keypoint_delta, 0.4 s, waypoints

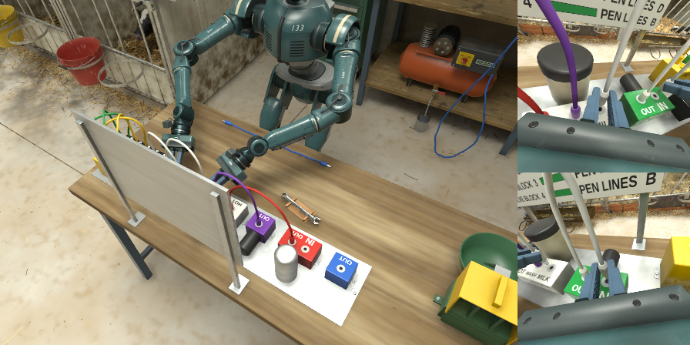R -355 962 852, -14 40 -90, -99 -1 15, 14. L -221 958 761, -78 42 -46, -51 0 86, 14. Base. Camera 1889, -5 76 65, 100 6 0

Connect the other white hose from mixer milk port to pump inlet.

R501511502487494501515494496 L499507503508504488493504512 B500500500
